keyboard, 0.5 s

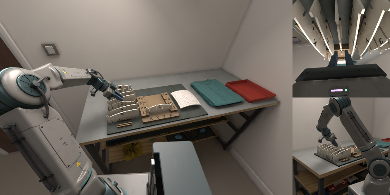R -164 466 564, 62 77 15, -23 0 97, 22. Base. Head -93 39. Camera 592, 0 63 77, 100 0 0

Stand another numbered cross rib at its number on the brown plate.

> f53 w1
